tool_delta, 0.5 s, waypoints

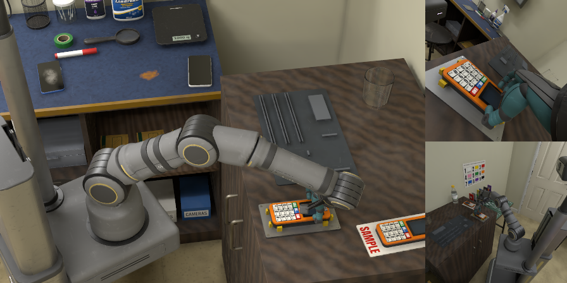R 215 1277 1064, -9 100 1, -14 -2 99, 30, tips 13 10 91, 13 68 92, 5 37 60. Base. Camera 1305, -1 70 71, 100 1 0

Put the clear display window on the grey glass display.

R501499495503491502504t499497501i500501500m500500500 B500500500
